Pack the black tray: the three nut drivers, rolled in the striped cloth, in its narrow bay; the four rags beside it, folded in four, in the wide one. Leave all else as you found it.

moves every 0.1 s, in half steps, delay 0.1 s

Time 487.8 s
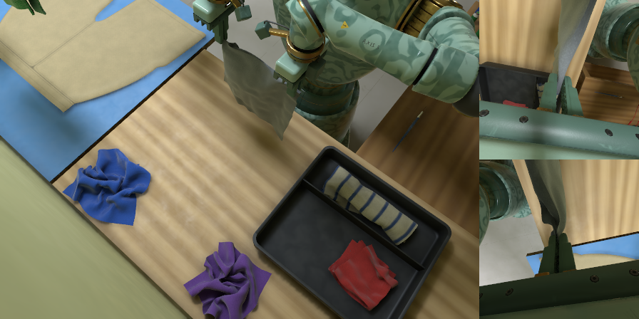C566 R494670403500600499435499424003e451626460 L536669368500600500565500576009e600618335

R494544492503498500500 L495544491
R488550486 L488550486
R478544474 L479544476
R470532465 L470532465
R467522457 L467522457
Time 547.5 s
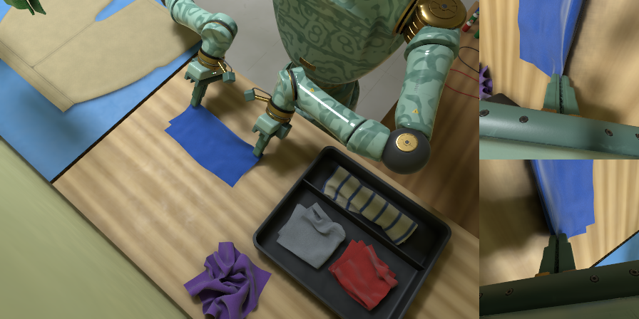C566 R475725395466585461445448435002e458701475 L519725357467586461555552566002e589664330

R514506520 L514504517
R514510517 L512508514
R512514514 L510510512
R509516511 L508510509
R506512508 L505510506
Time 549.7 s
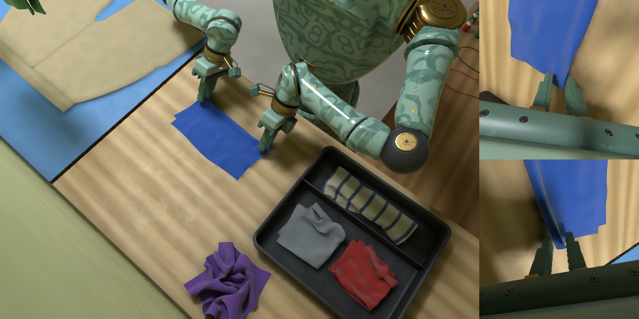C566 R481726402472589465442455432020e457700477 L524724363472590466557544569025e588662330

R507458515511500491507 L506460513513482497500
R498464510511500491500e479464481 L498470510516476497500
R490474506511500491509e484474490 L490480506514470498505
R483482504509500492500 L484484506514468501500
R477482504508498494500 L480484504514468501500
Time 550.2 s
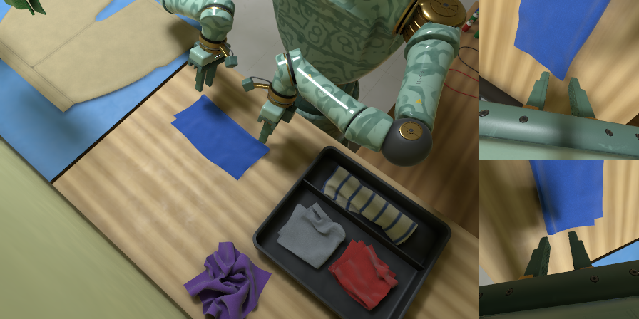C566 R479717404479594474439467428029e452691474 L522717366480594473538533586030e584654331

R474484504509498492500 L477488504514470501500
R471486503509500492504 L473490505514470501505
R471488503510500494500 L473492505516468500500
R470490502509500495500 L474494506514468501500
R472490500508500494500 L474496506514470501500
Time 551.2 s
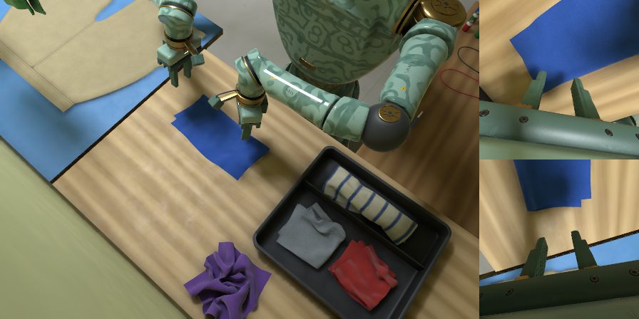C566 R465711405492599489436486424037e447682475 L508715369493599489479510597039e572650337

R477490498506500495500 L475500508506466498500
R477490498506500495504 L475502508507468499500
R480490498505500496500 L472504508507468499500
R480492498505500496500 L472504508507466499503
R479494497505500496500 L472504510507466499500
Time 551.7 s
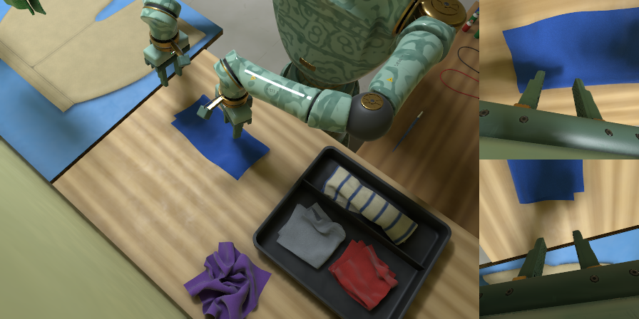C566 R458709404496600494436493424041e446678474 L500716371498600494449504586046e565649342

R481494496505500496500 L474506509506468498500
R483494496506500498500 L474508509504470499500
R483494496506500498503 L475508508506472500500
R487496498503500497500 L481506506504478499500
R493498498502500499500 L488504505503486500500
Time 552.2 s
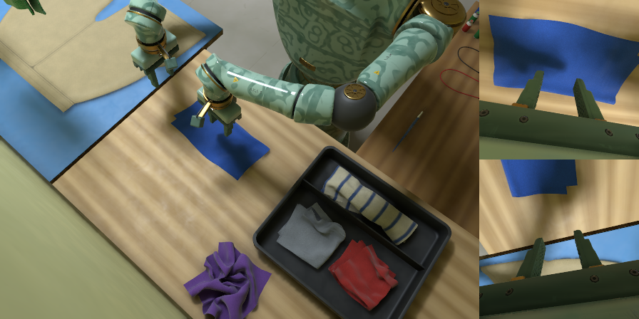C566 R453708403500600499435499424044e446676472 L493718373500600499429501570046e560650346

R497498500502500499500
hold
L500498500500500500500
hold
hold
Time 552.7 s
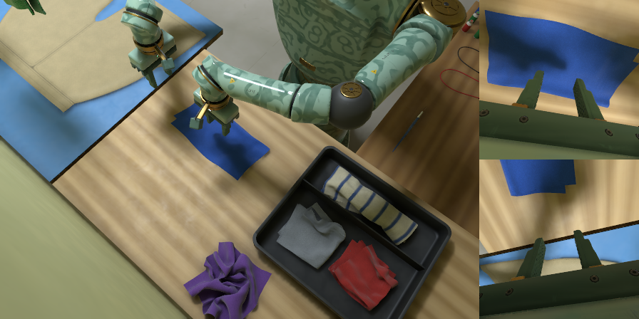C566 R453708403501600500436500424044e446675471 L492718373501600500426501567046e558651347

hold
L503506500
L503514500
L504520502500502500500
L503524503
L504526502500502500500
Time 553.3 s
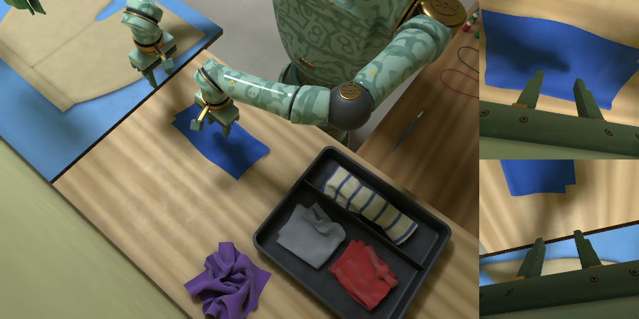C566 R453708403500600500436500424044e446676471 L493722373501600500426501567046e558654347

L504526502498504501500
L504526502
L504522502501502502500
L503516500
L501510502
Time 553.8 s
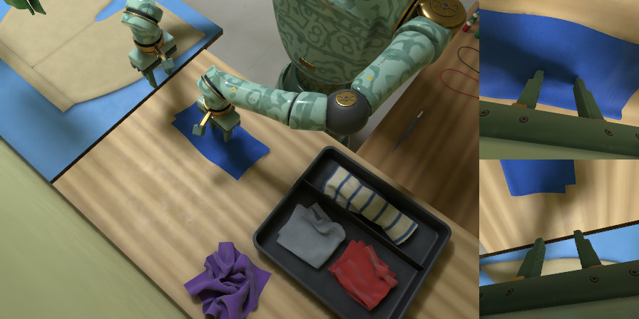C566 R453708403500600500436500424044e446675471 L493729373500600500428500569046e559658347

hold
L501500502
hold
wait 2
L501502502
L501504502
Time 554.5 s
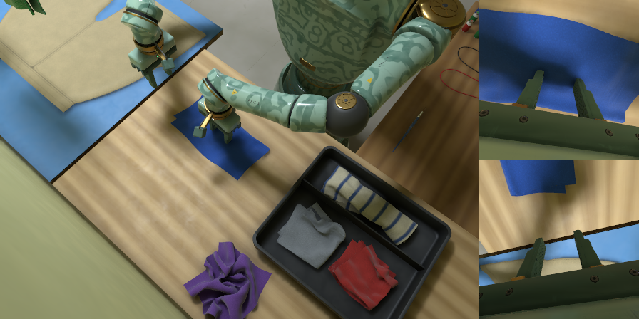C566 R453708403500600500436500424044e446675471 L493730374500600500428500569046e559658347

L500506500
L500508500500500500496
L501508502
L503508503499500498493
hold
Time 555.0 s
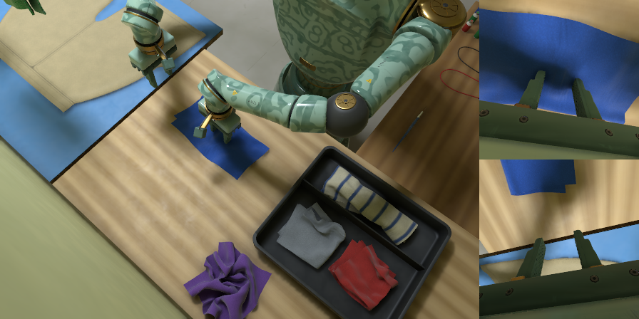C566 R453708403500600500436500424044e446675471 L493731374499600500428499569043e559659347

L505508503500500500496
hold
L505508503500502497496
R500498500 L505508503
L505506503499500498495
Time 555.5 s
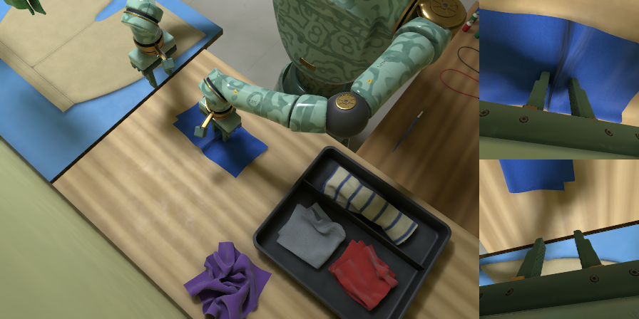C566 R453708403500600500436500424044e446675471 L494731374499600500428500570030e559659347

L507508505
L507508502502500499496
hold
L505506503499500498496
L505508503499500498500
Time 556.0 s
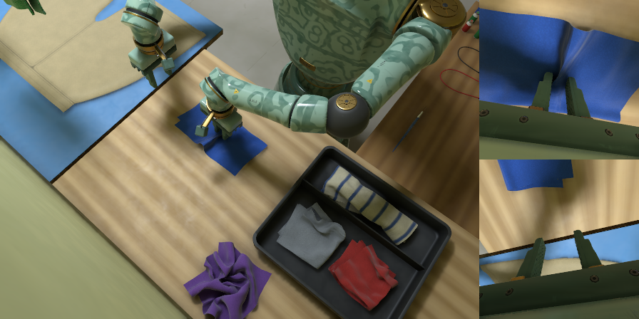C566 R453708403500600500436500424044e446675471 L494731375499600500428499570022e559659347

L505508503502500499495
hold
L505506503499500498496
L507508505
L505508503500500500497
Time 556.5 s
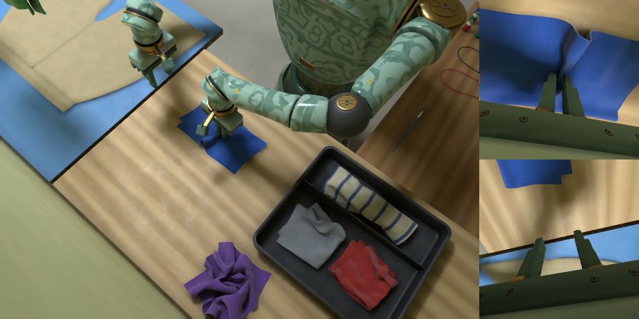C566 R453708403500600500436500424044e446675471 L495731375499600500428500569011e559658346

L505508503502500499500
L505508503500500497495
L505508503500500497495
hold
hold
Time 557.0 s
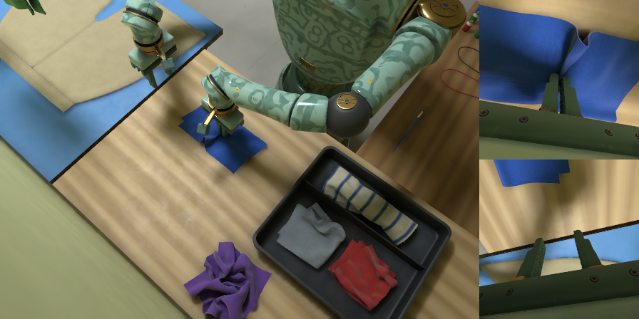C566 R453708403500600500436500424044e446675471 L495731376500600500428500569005e559658346

L504508502
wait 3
L506494500
L506478500
L504462499
L502448499500498500500
L499444496
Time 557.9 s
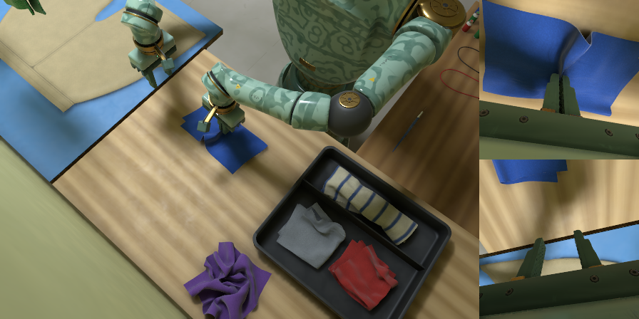C566 R453708403500600500436500424044e446675471 L496726376500600500428500570003e560655346

L499444493500498500500
L502444493
L504444492502498499500
L505448488502496499500
L509450482500496500500
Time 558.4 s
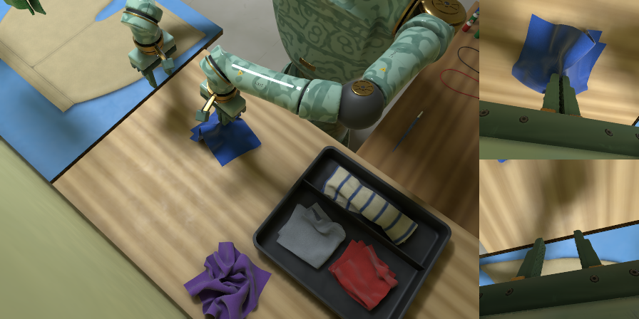C566 R453708403500600500436500424044e446675471 L496709374500600500427500568003e563643345

L512450477
L514454473500498500500
L514458467499496498500
L517462465
L520468459500498500500
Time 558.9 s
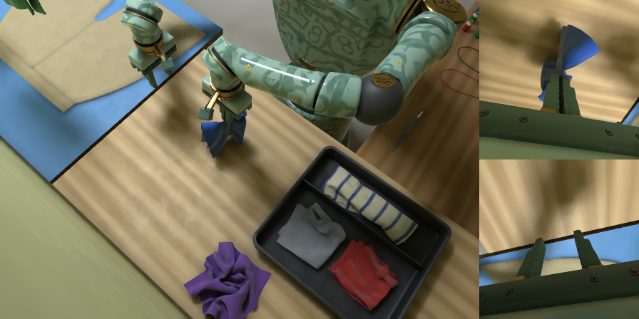C566 R453708403500600500436500424044e446675471 L499698367500600500425500566003e567637342

L521474456
L521482456500498500500
L518486459
L514490470
L510494481
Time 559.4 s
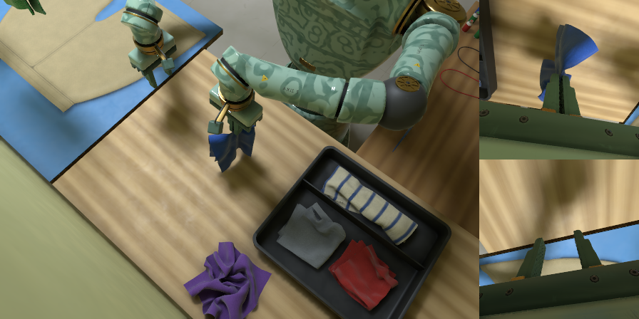C566 R453708403500600500436500424044e446675471 L504691355500600500424500565003e575634338

L505498490
hold
hold
L501498502
hold
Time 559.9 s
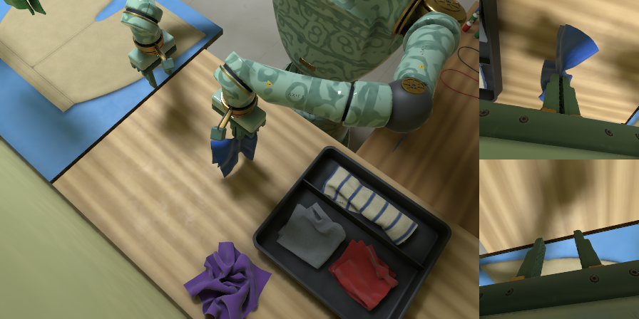C566 R453708403500600500436500424044e446675471 L506691352500600500424500565003e577634337

hold
hold
hold
hold
hold
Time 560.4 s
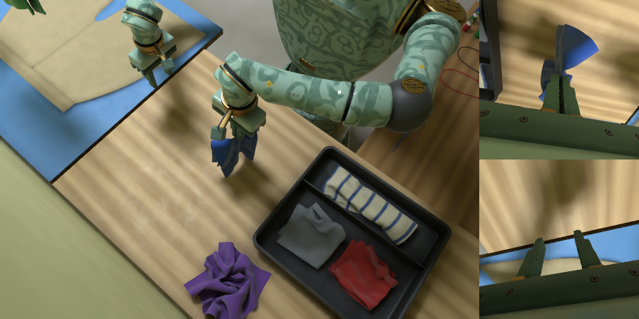C566 R453708403500600500436500424044e446675471 L506690352500600500424500565003e577634337

hold
hold
hold
hold
hold
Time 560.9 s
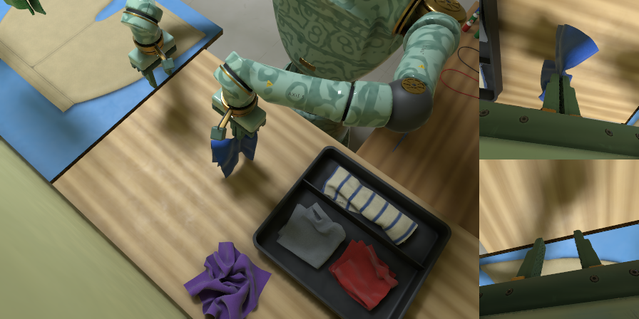C566 R453708403500600500436500424044e446675471 L506690353500600500424500565003e577634337

L505500488
L512500474
L520500462500498500500
L525502452
L528504450
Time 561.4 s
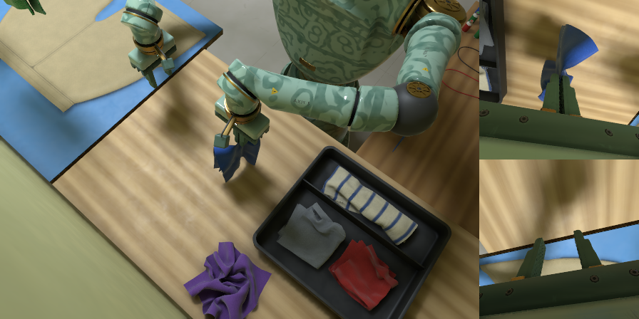C566 R453708403500600500436500424044e446675471 L508691347500600500423500564003e580635335

L530506451
L531506453
L532508454
L534510456501500502500
L536512459503500503500
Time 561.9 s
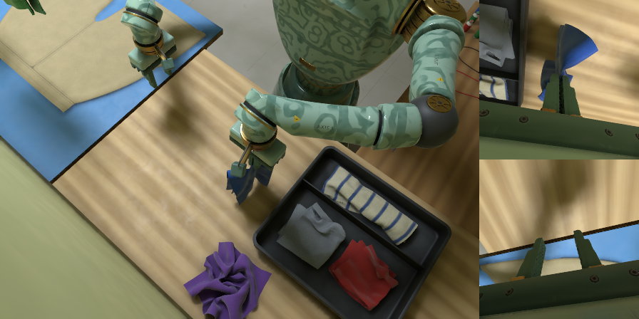C566 R453708403500600500436500424044e446675471 L516693334500600500423500564003e589638331

L536518462503500503500
L534522463503500503500
L534524466504498505500
L534528469505498506500
L534530472509500511500
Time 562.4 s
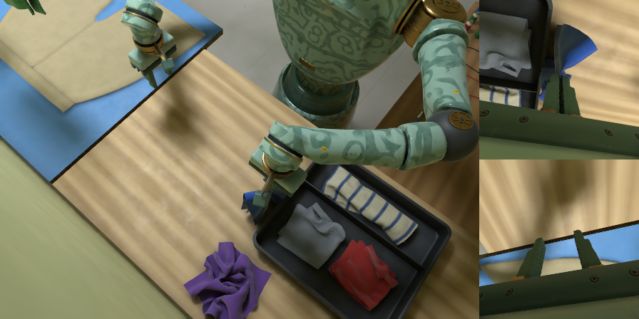C566 R453708403500600500436500424044e446675471 L525698323496600503423495564003e600643327

L531534474514500517500
L529536478517500520500
L529536478517500520500
L530532477517500520500
L532528476517500520500
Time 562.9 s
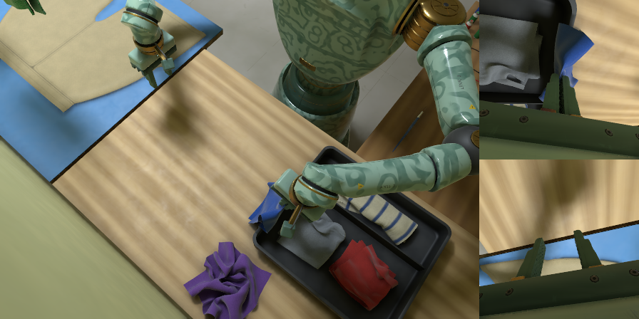C566 R453708403500600500436500424044e446675471 L535709314480596518426473561003e617656325

L535524473515500518500
L536520472515500518500
L536514472513498518500
L533510474510498515500
L526504481509500511500
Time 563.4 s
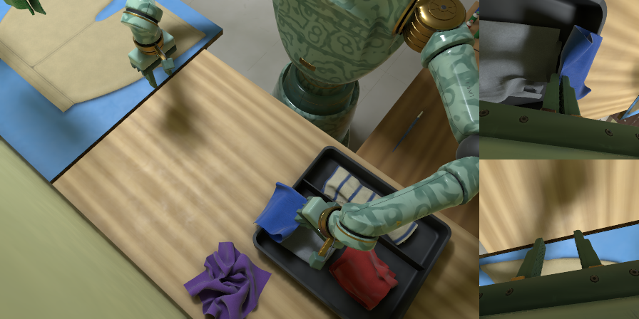C566 R453708403500600500436500424044e446675471 L544715306463588530432452556003e627662327

L517502489506500508500
L509500495
hold
hold
hold
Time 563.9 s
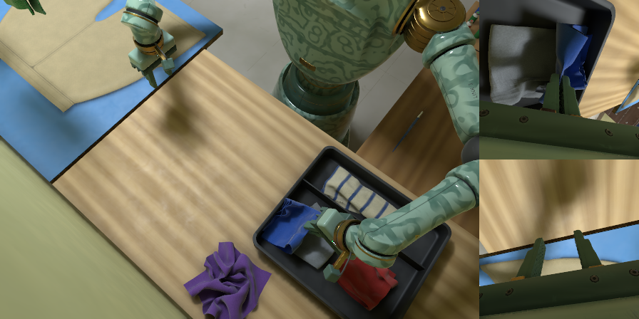C566 R453708403500600500436500424044e446675471 L547715304459585534435447554003e629663327

hold
hold
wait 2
L503500497
L509500492503502500500
L514502488
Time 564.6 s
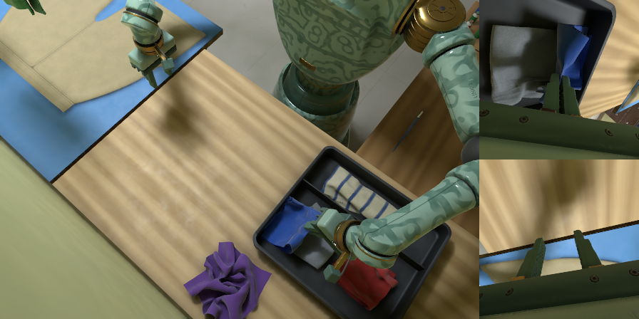C566 R453708403500600500436500424044e446675471 L548715303460585534435447554003e629664327

L515502487501500502500
L518504487503500503500
L518504487
L517504486501500502500
L517506486501500502500
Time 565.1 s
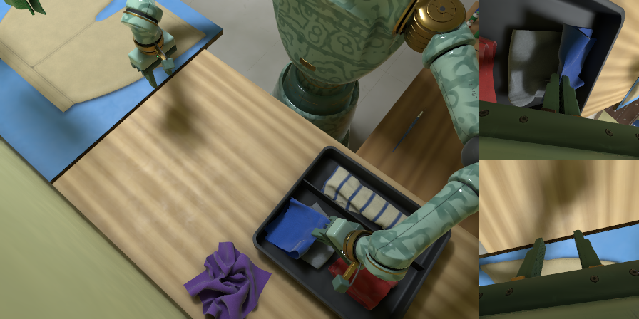C566 R453708403500600500436500424044e446675471 L552717300458583536436445553003e629664328

L518508487503500503500
L517510489
L517510489501500502500
L515510490503500503500
L515512490
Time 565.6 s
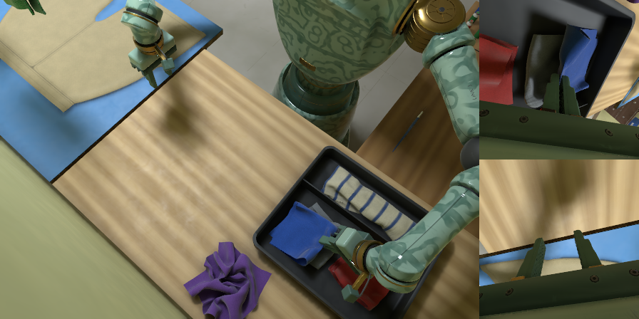C566 R453708403500600500436500424044e446675471 L557719296457582538437442552003e630666328

L515512490
L514512491
L514512491
L510508494
L506504498
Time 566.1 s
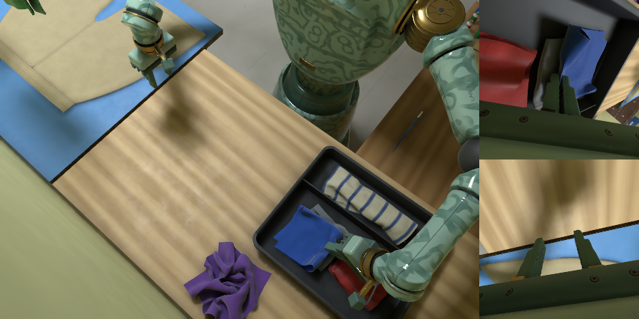C566 R453708403500600500436500424044e446675471 L561723293456581538438442552003e630667328

L503502500
hold
hold
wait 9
L503500500501500502505
L504500499500500503513
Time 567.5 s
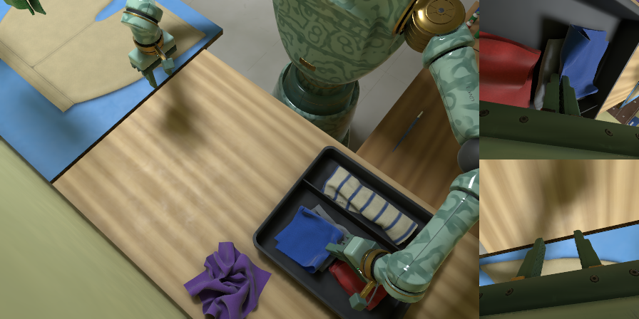C566 R453708403500600500436500424044e446675471 L561724293456581538438442552003e630668328

L503498497
L503498497498500501504
L504500499
L504500499
hold
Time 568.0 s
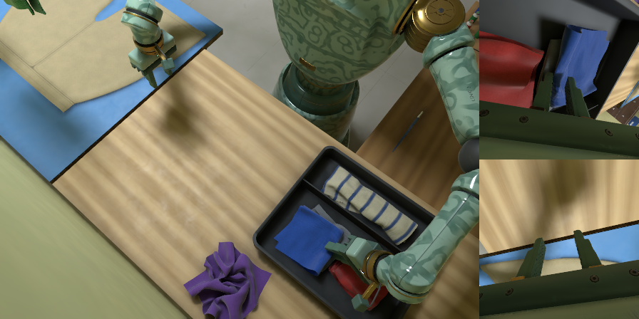C566 R453708403500600500436500424044e446675471 L562724292455581538438441552020e630668328

hold
hold
L505490496499500498500
L511480491497500497500
L517468489495498494500
L518462487492498488504
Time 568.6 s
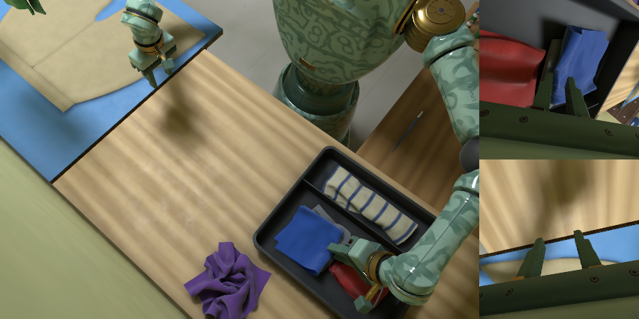C566 R453708403500600500436500424044e446675471 L564721291456582536437443553020e631666328

L514462491489500483500
L508464494483502480505
L505466496482500479500
L504468499482500479500
L503470500483500480500
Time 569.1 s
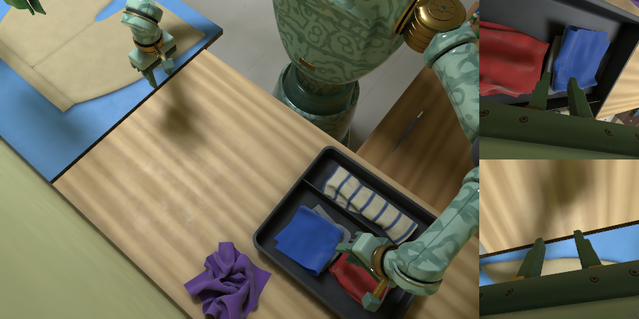C566 R453708403500600500436500424044e446675471 L566711289471593524429462559027e632659328

L503474500485500482503
L501482502488502486500
L501488502492502491500
hold
L501498502
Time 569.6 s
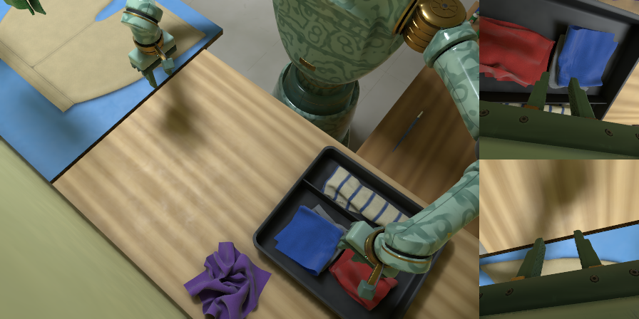C566 R453708403500600500436500424044e446675471 L567706289483598514425479563030e631656327

hold
hold
L493494504496506498503
L484490509492514499506
L472486510484520500500
L465484511482526500504
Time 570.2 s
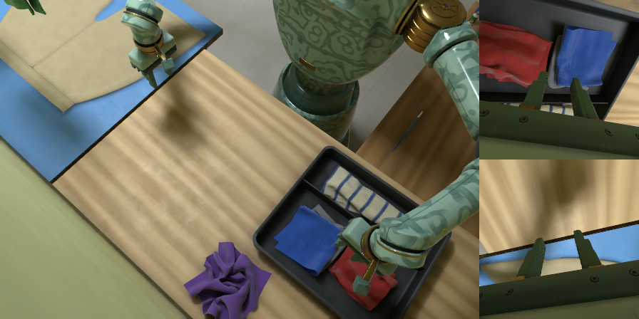C566 R453708403500600500436500424044e446675471 L564705290485598510430482569036e630655327

L462482511482528500500e485488497
L459484511482528500503
L461488509480528498500
L460490508480528498504
L457492508482528500500
